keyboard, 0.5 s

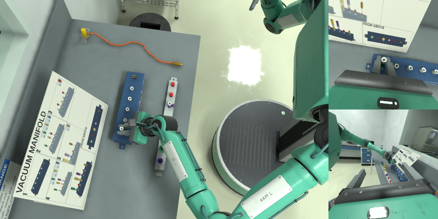R 260 884 761, -43 8 -90, -86 -33 39, 110. L -161 1139 357, -78 61 13, 16 0 99, 14. Base. Camera 1217, 0 93 36, 100 0 0

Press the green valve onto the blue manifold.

R> d1 L> f3 w1 z16
